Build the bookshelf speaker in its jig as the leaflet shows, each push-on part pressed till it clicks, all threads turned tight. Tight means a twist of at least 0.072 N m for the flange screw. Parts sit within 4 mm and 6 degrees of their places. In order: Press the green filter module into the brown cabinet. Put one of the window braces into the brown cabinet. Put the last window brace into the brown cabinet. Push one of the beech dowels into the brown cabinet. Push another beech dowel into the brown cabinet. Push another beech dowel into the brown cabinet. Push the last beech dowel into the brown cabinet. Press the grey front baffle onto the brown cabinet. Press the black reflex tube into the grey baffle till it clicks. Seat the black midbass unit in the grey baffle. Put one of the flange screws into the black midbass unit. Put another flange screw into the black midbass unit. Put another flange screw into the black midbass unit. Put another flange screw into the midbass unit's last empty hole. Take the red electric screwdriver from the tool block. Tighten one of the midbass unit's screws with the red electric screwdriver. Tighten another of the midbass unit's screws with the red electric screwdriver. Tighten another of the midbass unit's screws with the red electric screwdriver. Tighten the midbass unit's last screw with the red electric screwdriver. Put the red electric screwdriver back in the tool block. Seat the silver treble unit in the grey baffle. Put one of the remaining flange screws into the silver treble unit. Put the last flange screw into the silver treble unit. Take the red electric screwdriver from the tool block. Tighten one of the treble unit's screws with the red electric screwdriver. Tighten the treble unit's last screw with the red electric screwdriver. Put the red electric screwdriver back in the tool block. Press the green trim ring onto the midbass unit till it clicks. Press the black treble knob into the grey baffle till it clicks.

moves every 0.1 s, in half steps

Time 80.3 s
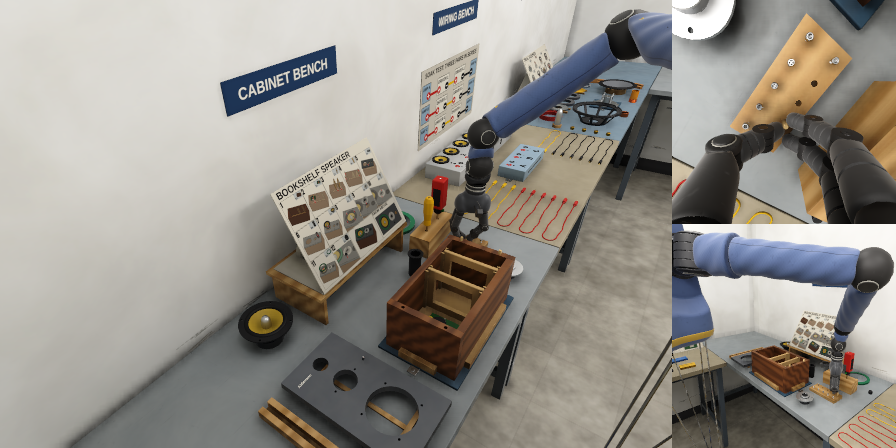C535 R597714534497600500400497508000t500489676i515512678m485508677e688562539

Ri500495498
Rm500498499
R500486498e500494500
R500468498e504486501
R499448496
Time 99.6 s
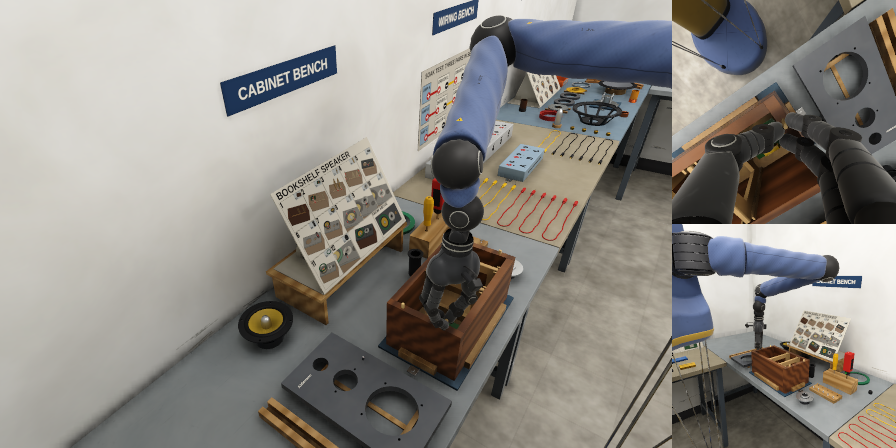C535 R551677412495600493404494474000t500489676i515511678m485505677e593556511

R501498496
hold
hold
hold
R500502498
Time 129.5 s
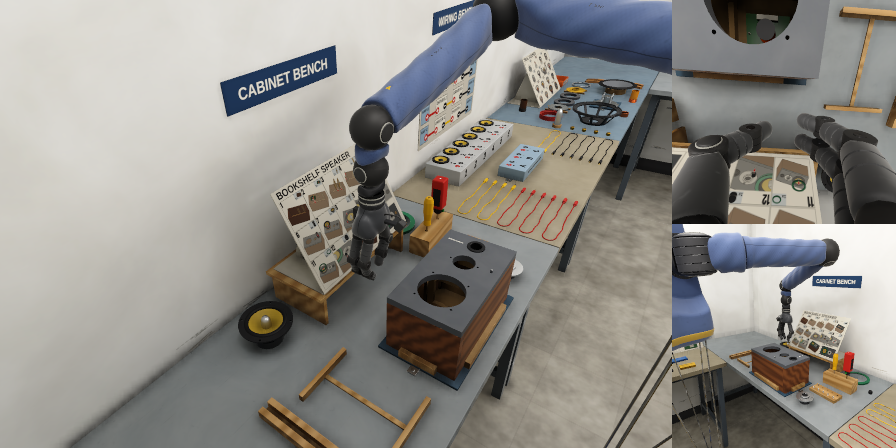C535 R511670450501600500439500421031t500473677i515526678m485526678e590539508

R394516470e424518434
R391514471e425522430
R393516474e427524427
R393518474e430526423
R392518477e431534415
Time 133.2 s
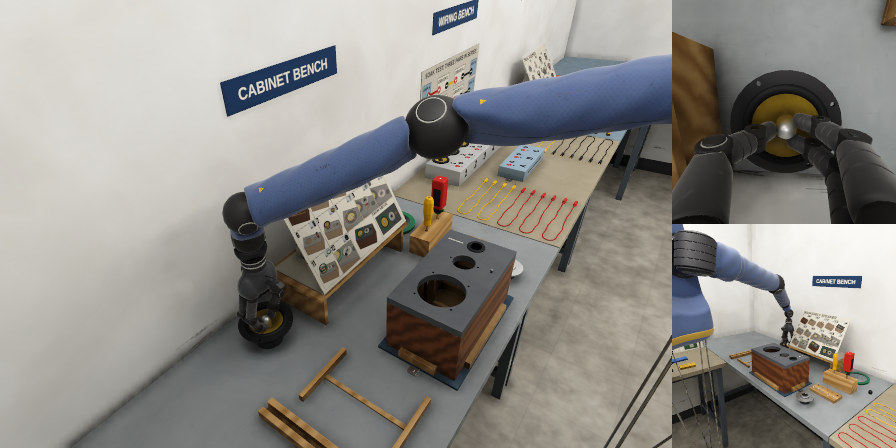C535 R441705444500600500439500421016t500480676i515520678m485515677e545576438

hold
hold
R507474495m500486495
R509448493
R518420489t500523489i500479492m500484493
R534400477500498500500t500526488i500477491m500481492
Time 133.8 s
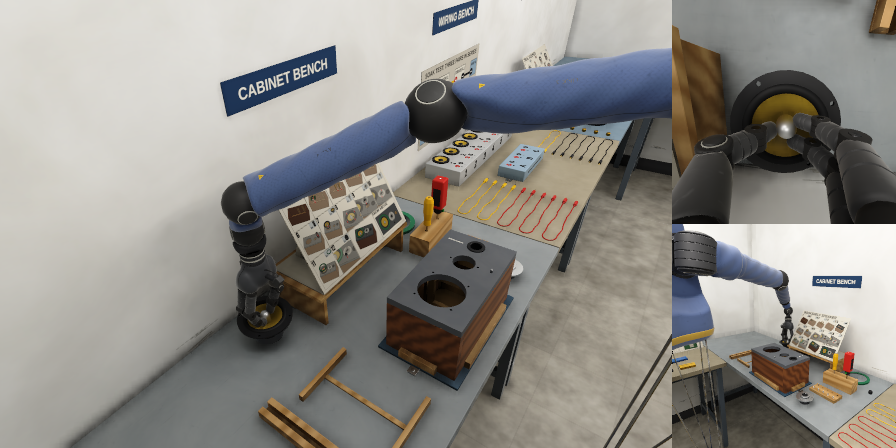C535 R442699443499600500439500421015t500480676i515521678m485515677e547568446

R556398467t500528485i500475489m500479490
R571408463498496498500
R585424466498494498500t500528486
R592436471498494498500i500474489
R601444477498494498500
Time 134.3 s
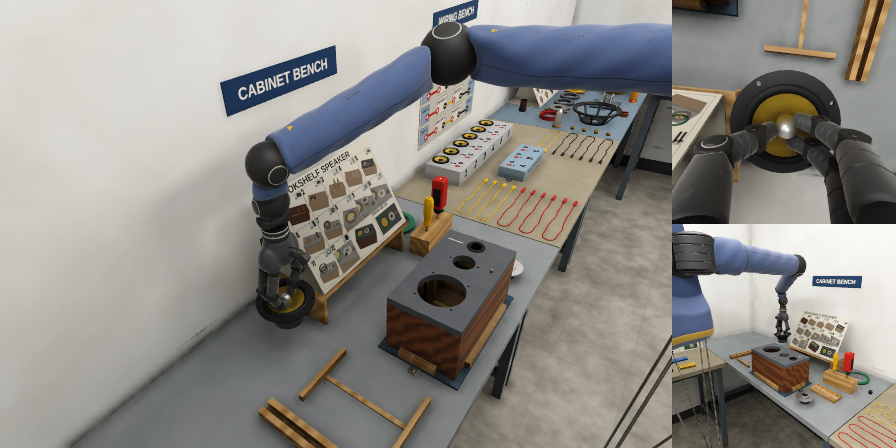C535 R459678435499600501442500419014t500481675i515521678m485514677e558550472

R603448481
R606452486499496496500e546466563
R605454490499494496500e547466559
R607454492498494498500e549468557
R606454496498494498500e553474558
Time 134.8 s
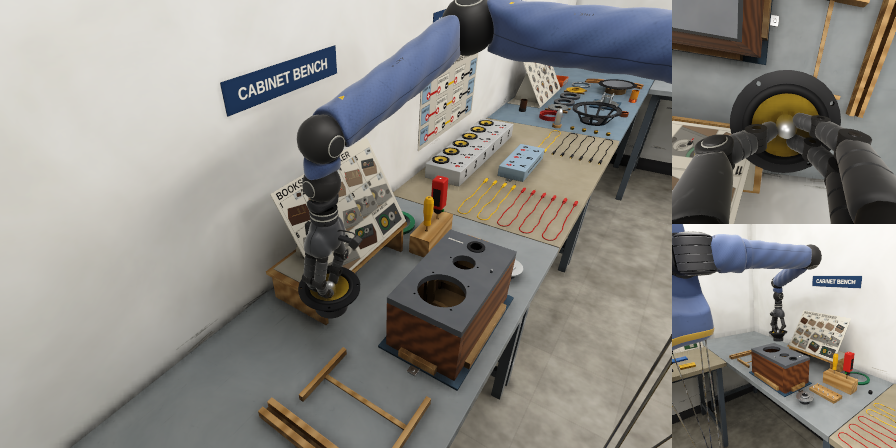C535 R487666432499600501446500416014t500481675i515521678m485514677e572540492

R608454498498494498500e557472556
R608456498498494498500e555460548
R607454502499494496500e553458544
R605452502499494496500e555466544
R607458502e561476547
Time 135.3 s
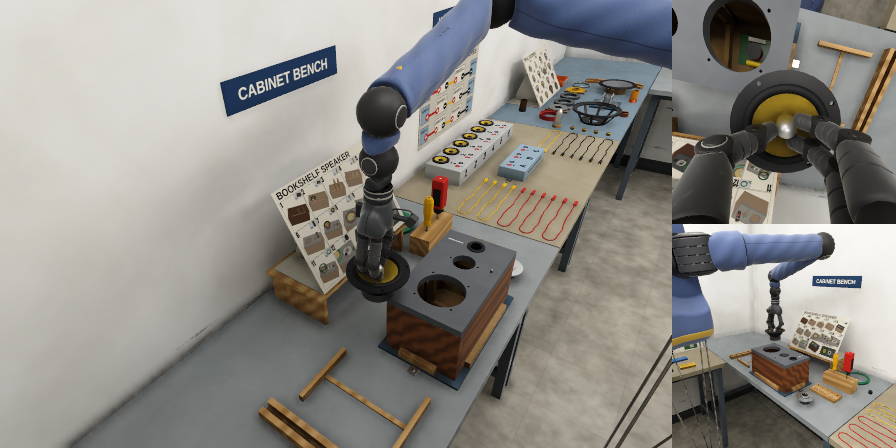C535 R518655432499600500451500413014t500481675i515521678m485514677e588530506

R609460504500496498500e565474546
R612468507500494498500e567484546
R610478509498494498500e566494542
R598498507499494496500e556504538
R583522504e542522529
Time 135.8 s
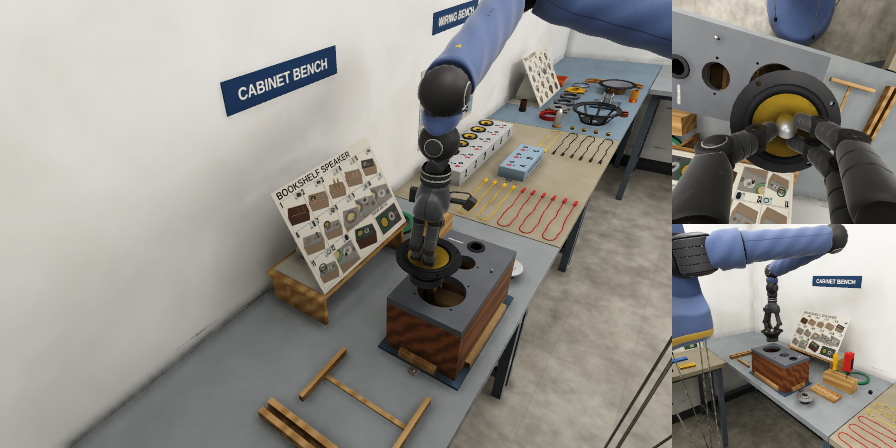C535 R544649435498600500454499411014t500481675i515521678m485514677e605526517

R557548502500498498500e521538518
R530568501500498498500i500474488m500480491e506550511
R513566498e499548506
R505554497e496540501
R503526496e503524505
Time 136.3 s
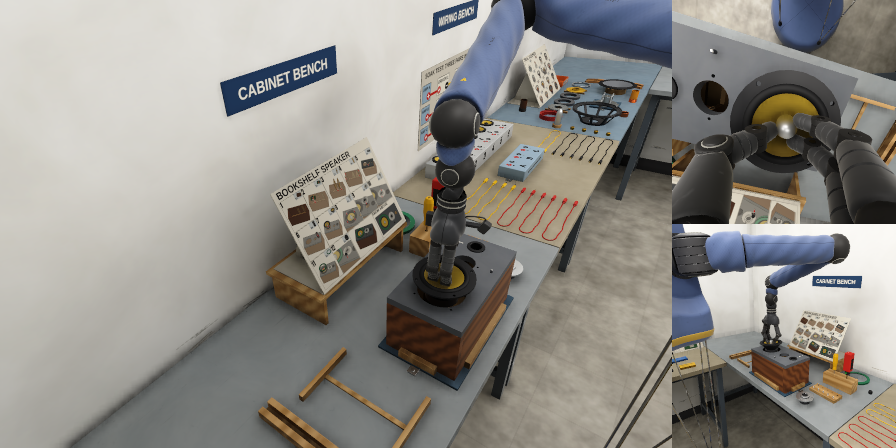C535 R554666436500600500456500410014t500481675i515521678m485514677e605538519

R502502498e507508505
Re509502506
hold
hold
R498494498500502500500
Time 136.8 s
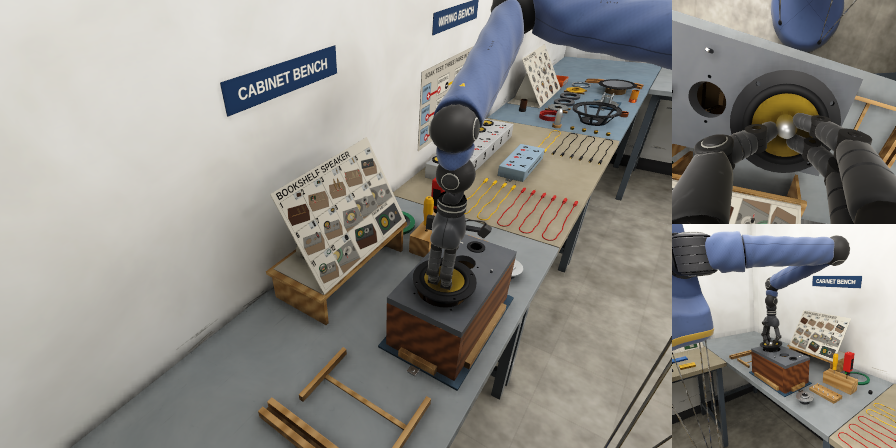C535 R554667436500600500456500410014t500481675i515521678m485514677e605539519

R496496499
R498500500500502500500
R500504498
R503510496
R503516496e502510502
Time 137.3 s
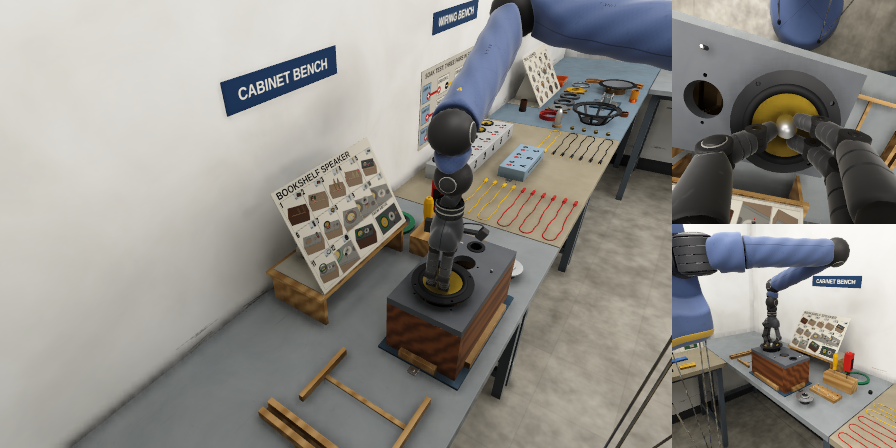C535 R554670436500600500455500411014t500481675i515521678m485514677e605541519

R501520496
R501518496
R500510498
hold
hold
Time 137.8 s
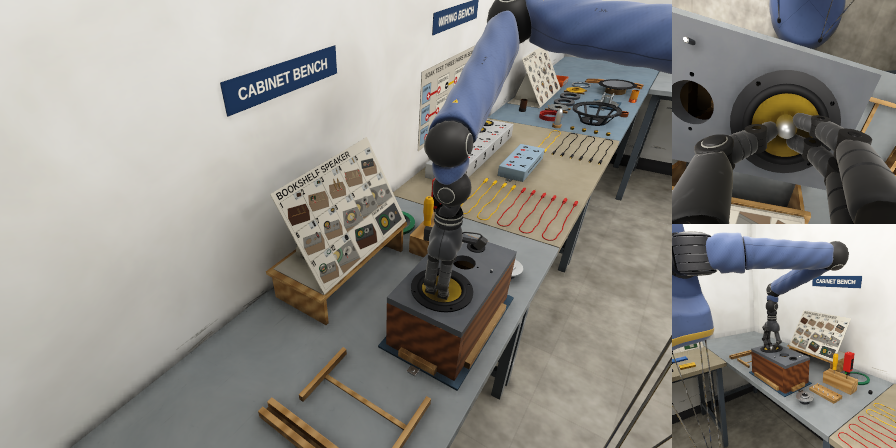C535 R553675436500600500455500411014t500481675i515521678m485514677e604544519

hold
R501498496
R501504496
R501504496
Ri500474488m500482492
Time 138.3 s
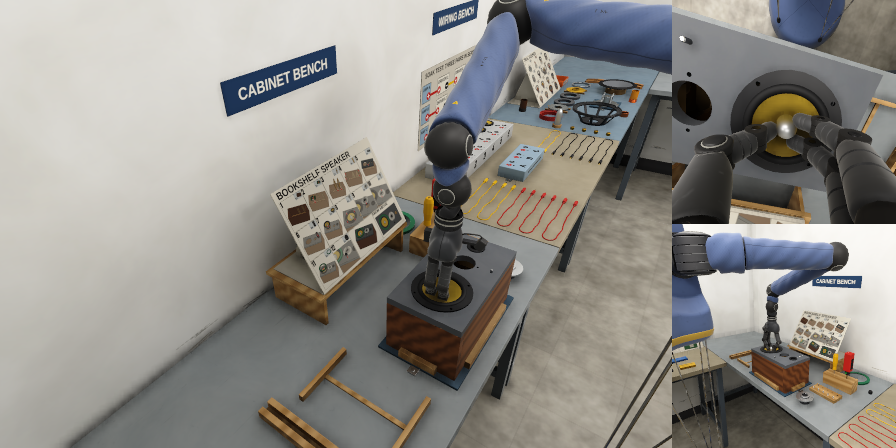C535 R554676436500600500455500411014t500481676i515520677m485514677e604544519

hold
hold
R500494498
R500492498
hold
R502496498
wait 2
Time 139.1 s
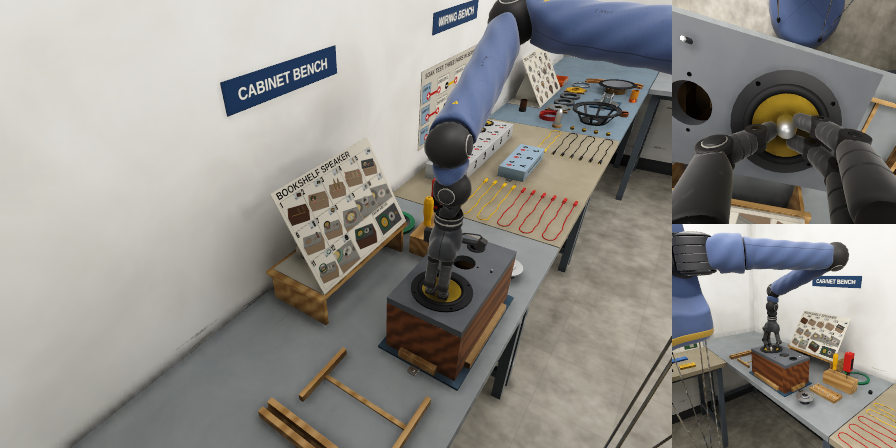C535 R553676436500600500455499411014t500481676i515520677m485514677e604545519

R500500498t500515494i500486495m500491497
Rt500501500i500499500m500499500
Rt500499500i500501500m500501500
Rt500498500i500502500m500502500
Rt500498500i500502500m500502500
R503500496t500498500m500502500
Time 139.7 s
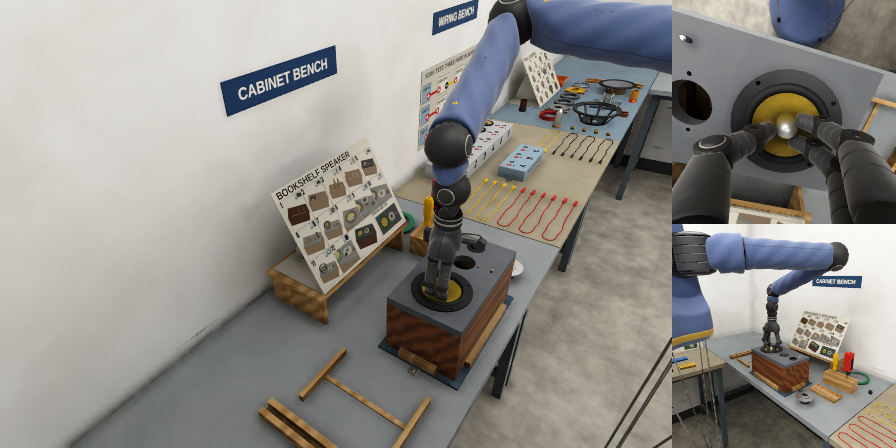C535 R553676436500600500455500411020t500478676i515524678m485517677e604545519

Rt500498500
hold
Rt500498500
hold
Rt500498500
Rt500497501
hold
R502492498t500493502i500503500m500508500
R502480498t500491502i500502500m500510500
R500472498t500491501m500509500
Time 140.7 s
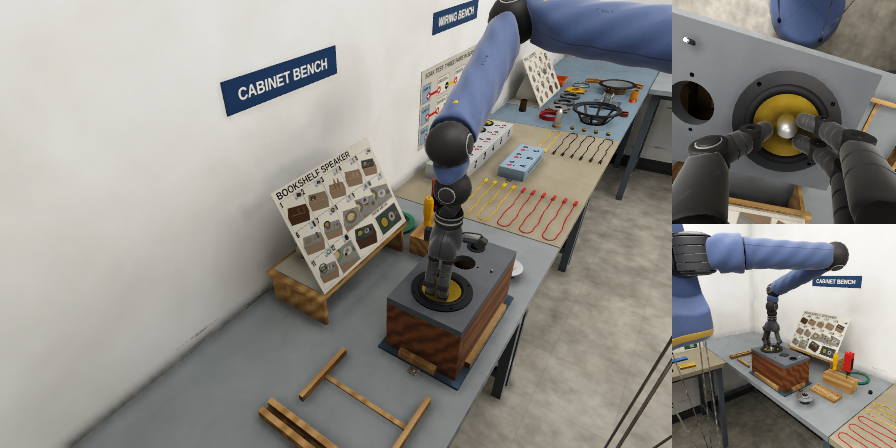C535 R554676436500600500455500411027t500474676i515525678m485522677e605544519

R501470496t500498500m500503501
R501476494t500502500
Rt500503500
Rt500502500i500501500m500499500
R500498498
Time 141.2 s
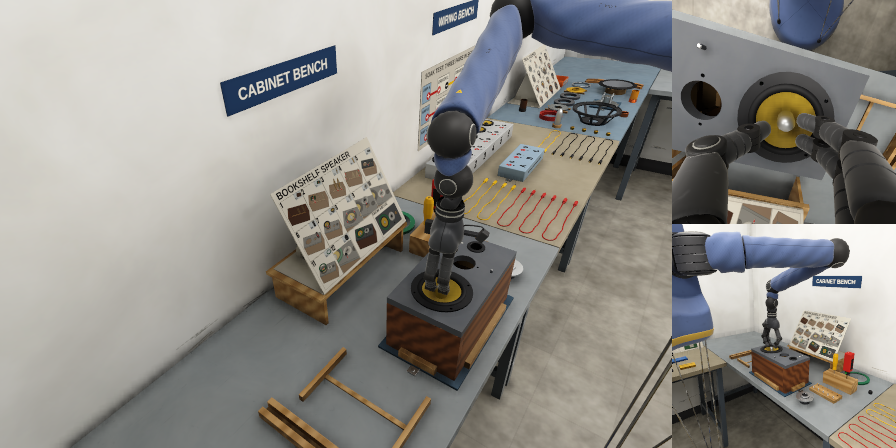C535 R554671436500600500455500411033t500471677i515526678m485527678e605541520

hold
Rt500497501i500503501m500503501
Rt500482506i500518505m500518505
Rt500464506i500538505m500538505
Rt500450500i500553499m500553499
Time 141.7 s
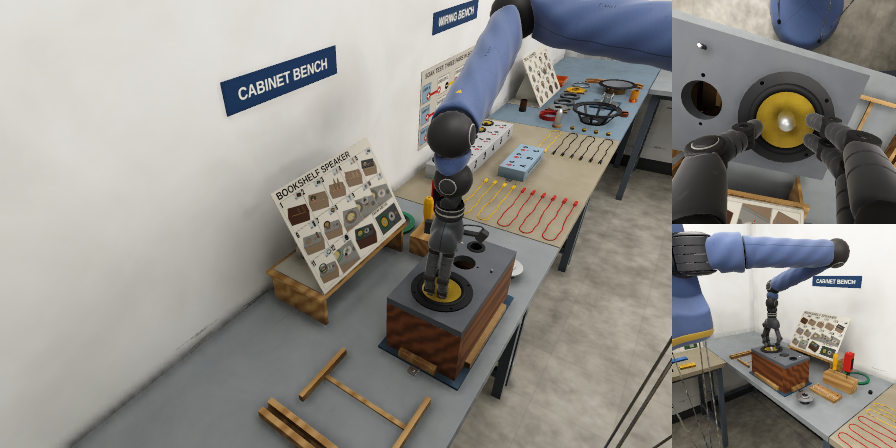C535 R554671436500600500455500411056t500460681i515538682m485538682e605541520

Rt500458495i500540496m500540496
Ri500527494m500527494
Rt500486496m500512497
hold
hold
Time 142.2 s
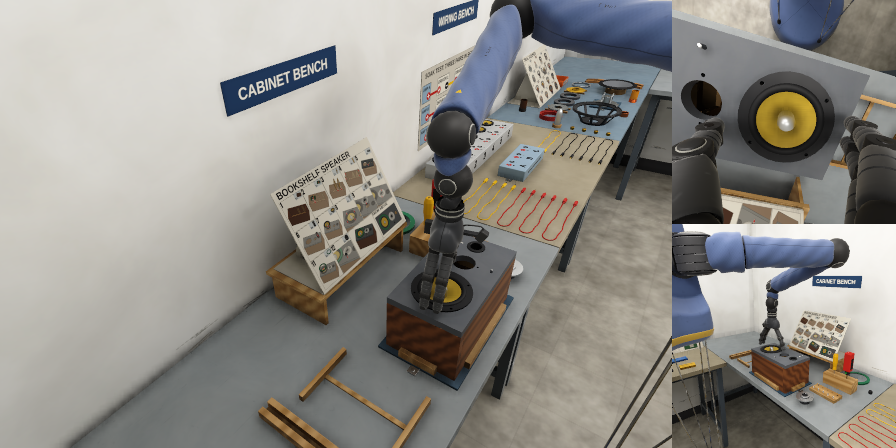C535 R554671436500600500455500411153t500407677i515590678m485591678e605541520

R502478498500498500500t500509500i500491500m500491500e506482501
R504458501t500513500i500488500m500488500
R507448507500494500500t500511499i500489499m500490499
R512454514500490500500t500509499i500489499m500490499
R514464523500486500500t500507500i500488500m500489500
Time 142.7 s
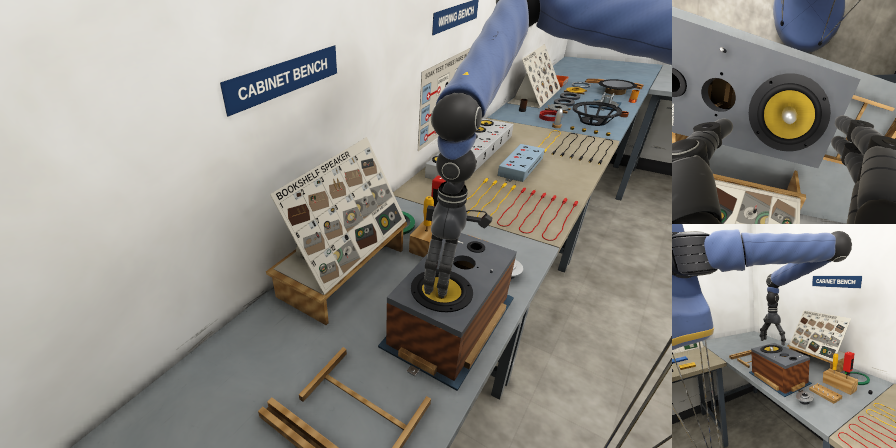C535 R555662438499600500459499409132t500422677i515575678m485576678e609534521

R516474525500482500500t500506500i500487500m500488500
R516482527502482500500t500506500i500487500m500488500
R516486527502482498500t500507500i500487500m500488500
R516492527500484498500t500508500i500487500m500488500e538492517
R516494527500484500500t500509500i500487500m500488500
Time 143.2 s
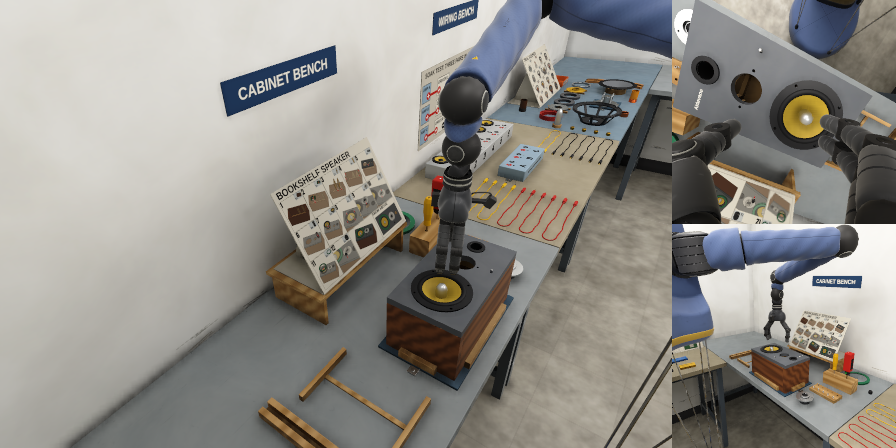C535 R559658446500600500474500403101t500433677i515555678m485557678e619531526

R518496525500482500500t500509500i500488494m500488498
R520496526500482500500t500510500i500488489m500488493
R518500525502482500500t500510500i500487484m500488487
R518500527502484500500t500510500i500489488m500488485
R516502527500484500500t500511494i500490494m500489490
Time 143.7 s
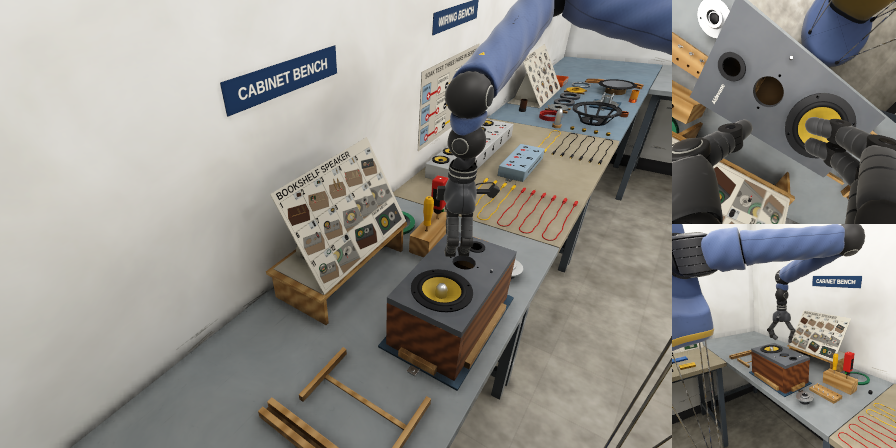C535 R563658453499600500489500401068t500446677i515535664m485538668e628531530

R518502527500482500500t500512489i500491498m500490495
R518504527502482498500t500512484i500487499m500491498e534500514
R518504527502482498500t500512487i500493499m500487499e532500512
R516504525502482500500t500509493i500495500m500495500e536504512
R518506525500484500500t500507498i500497500m500495500e540508513
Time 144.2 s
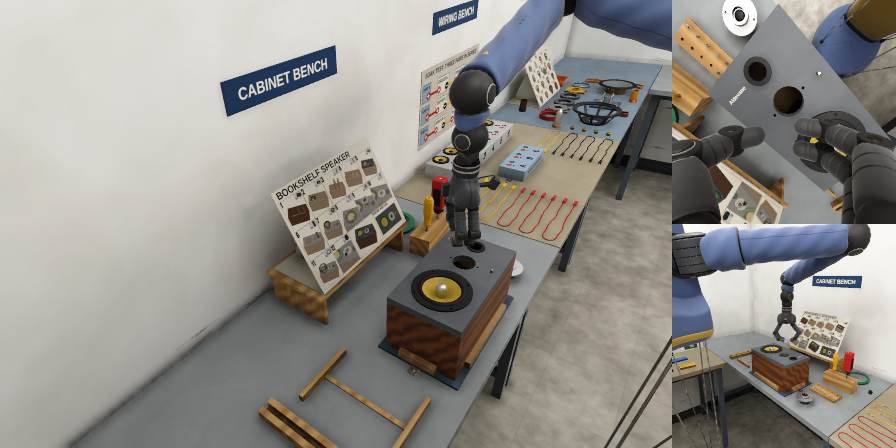C535 R567659462500600500506500400032t500466659i515521660m485522660e637532533

R518504527500484500500t500505500m500497500
R518506527502482500500t500505500
R516506527502482500500t500507500
R516506527500482500500t500506500
R518506527500484500500t500506500
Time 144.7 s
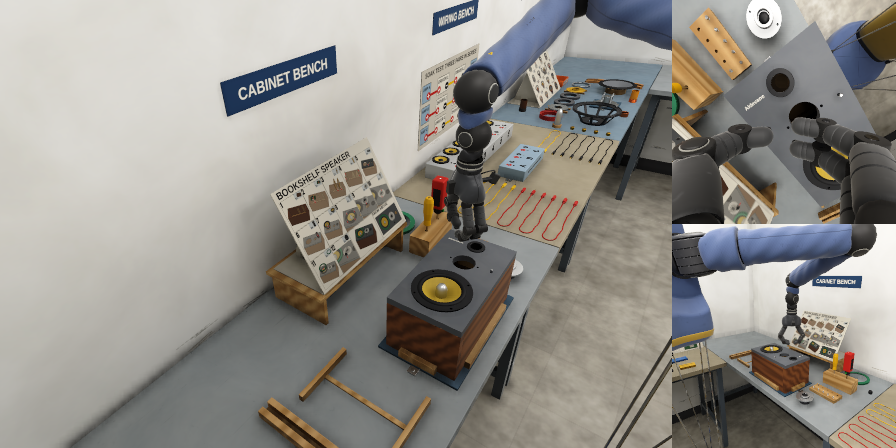C535 R572661470500600500522500402020t500476659i515518660m485518660e647534536

R518506527502484500500t500501500m500499500
R518506527502482500500t500503498i500496499m500496499
R518508527500482500500t500501499i500499500m500499499e535504506
R518508525500484500500t500504499i500498499m500498499
R516508525502484500500t500501501i500502501m500502501
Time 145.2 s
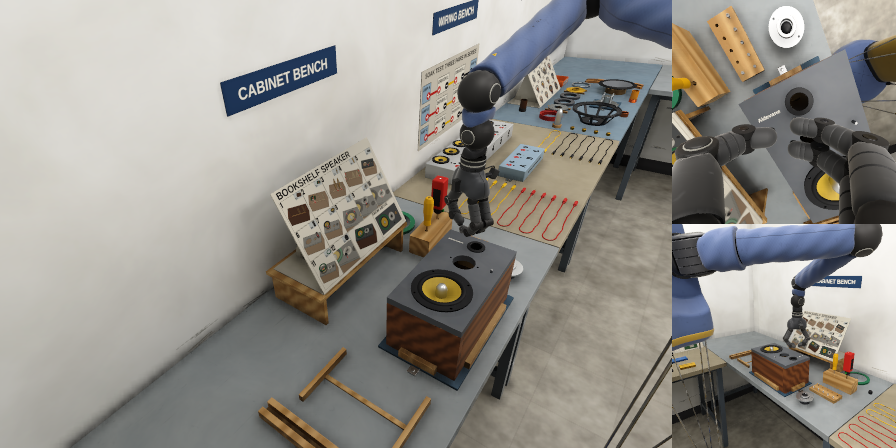C535 R576664478500600500537500407013t500480658i515516659m485516659e655535538

R518510525502482500500
R518510527500482500500
R518510527500484500500
R516512527502482500500
R516512527502482500500
